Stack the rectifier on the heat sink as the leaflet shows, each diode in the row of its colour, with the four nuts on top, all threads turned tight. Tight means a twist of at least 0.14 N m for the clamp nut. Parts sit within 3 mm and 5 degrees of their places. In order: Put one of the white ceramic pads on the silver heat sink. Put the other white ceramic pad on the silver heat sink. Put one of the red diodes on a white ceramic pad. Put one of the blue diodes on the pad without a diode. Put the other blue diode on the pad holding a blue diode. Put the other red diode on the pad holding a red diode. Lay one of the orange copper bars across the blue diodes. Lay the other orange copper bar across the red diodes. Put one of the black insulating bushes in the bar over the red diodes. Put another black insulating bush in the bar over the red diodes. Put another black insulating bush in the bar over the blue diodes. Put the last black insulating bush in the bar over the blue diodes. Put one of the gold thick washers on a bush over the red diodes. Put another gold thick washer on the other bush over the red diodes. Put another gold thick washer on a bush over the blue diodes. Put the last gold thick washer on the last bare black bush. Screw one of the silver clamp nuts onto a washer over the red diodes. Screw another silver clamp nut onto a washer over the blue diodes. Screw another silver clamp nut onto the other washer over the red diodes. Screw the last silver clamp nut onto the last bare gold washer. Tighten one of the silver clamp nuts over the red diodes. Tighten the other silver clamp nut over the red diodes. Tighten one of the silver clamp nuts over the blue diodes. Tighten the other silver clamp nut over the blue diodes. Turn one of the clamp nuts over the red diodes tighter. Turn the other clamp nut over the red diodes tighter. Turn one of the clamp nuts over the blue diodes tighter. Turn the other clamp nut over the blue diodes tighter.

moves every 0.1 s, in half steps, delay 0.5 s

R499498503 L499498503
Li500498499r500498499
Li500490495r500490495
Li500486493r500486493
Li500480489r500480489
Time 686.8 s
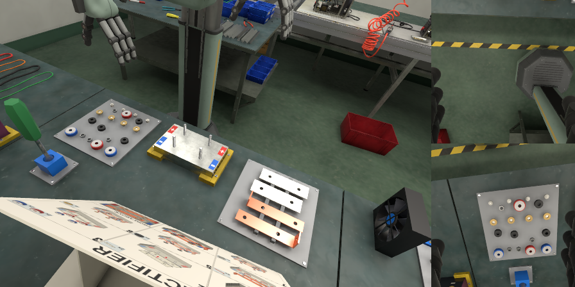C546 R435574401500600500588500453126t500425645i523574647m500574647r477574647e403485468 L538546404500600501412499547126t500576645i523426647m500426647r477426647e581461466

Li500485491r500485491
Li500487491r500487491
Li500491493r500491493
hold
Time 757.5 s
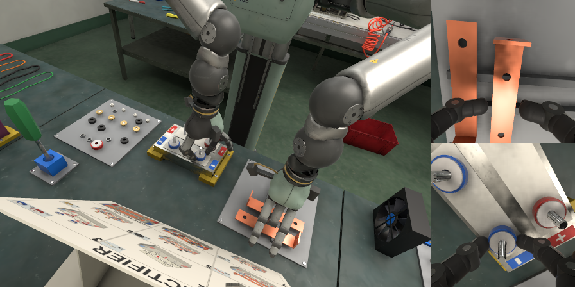C546 R507614346500600500583500556028t500476645i523584642m500521646r477584642e466513401 L554621312500600501544500590030t500525629i523398629m500478631r477397629e612515344

hold
Rt500499500
Rt500498500m500501500
Rt500498500m500502500
hold
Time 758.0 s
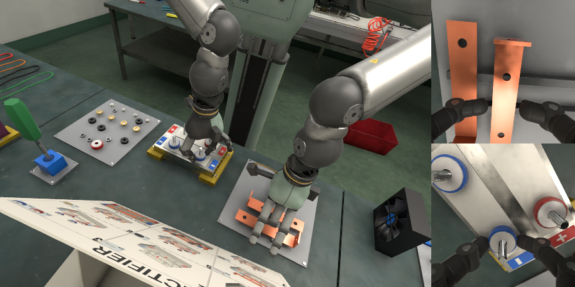C546 R507614346500600500583500556029t500476645i523584642m500522646r477584642e466514401 L554621312500600501544500590030t500525629i523398629m500478631r477397629e612515344

Ri500508496m500502500r500508496
R499492503i500513492r500511493
R499482503i500514491r500512492
R500464504i500510492r500511492
R495448504500498500500t500498500i500506495m500502500r500508494
R475448507500488500500i500504497r500505496e488462512
R450462510500478500500
R423478513500466500500i500501499
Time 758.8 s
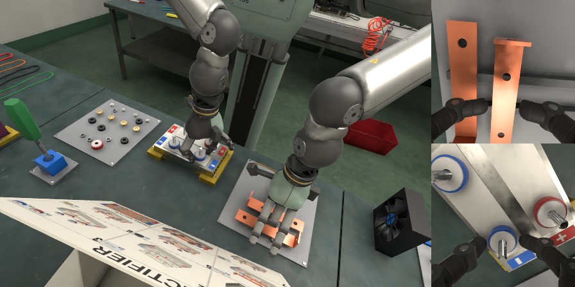C546 R507614346500600500583500556035t500473645i523591638m500525647r477591638e466513401 L554621312500600501544500590030t500525629i523398629m500478631r477397629e612515344

R407492516500456500500
R400500517500454500500i500502498
R400500515500452500500
R402500516500452500500
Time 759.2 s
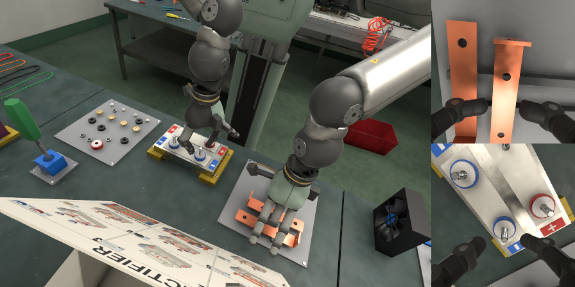C546 R505605346500600500580500559037t500472645i523601630m500527647r477602630e464507403 L554621312500600501544500590030t500525629i523398629m500478631r477397629e612515344

R402498516500452500500e466482532
R399500517500452500500e470482530
R399498517500452500500e467496529
R400500517498452501500e460520528
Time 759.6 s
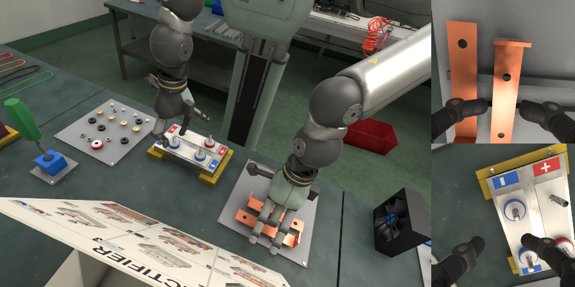C546 R486602349500600500559500581039t500471645i523600631m500527647r477602630e452502410 L553621312500600501544500590030t500525629i523398629m500478631r477397629e612515344

R402504516498454501500e463526525
R410516514500460500500e469530520
R421530514500468500500e478536509
R444552511500482500500e487546499
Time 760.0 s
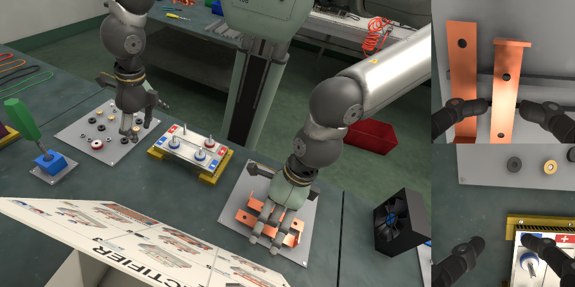C546 R464602352501600500526499597039t500471645i523601631m500527647r477602630e444498417 L554621312500600501544500590030t500525629i523398629m500478631r477397629e612515344

R462566508e492558492
R476556506499498503500e498552490
R486534504499500503500
R494514502
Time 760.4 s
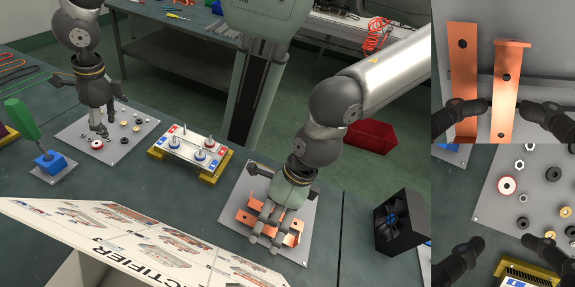C546 R443604355501600500492500600039t500471645i523601631m500527647r477602630e435502424 L553620312500600500544500590030t500525629i523398629m500478631r477397629e612515344

hold
hold
hold
hold
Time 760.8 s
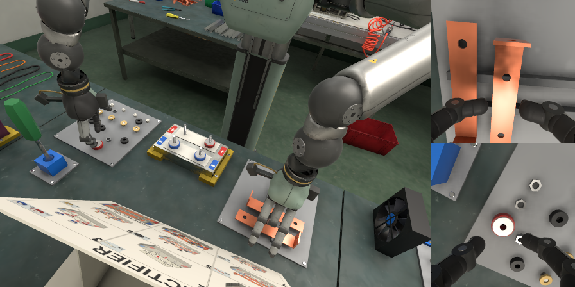C546 R433617356501600501484499599039t500471645i523601631m500527647r477602630e432512424 L553621312500600501544500590030t500525629i523398629m500478631r477397629e612515344

hold
R503498503
R505498502
hold
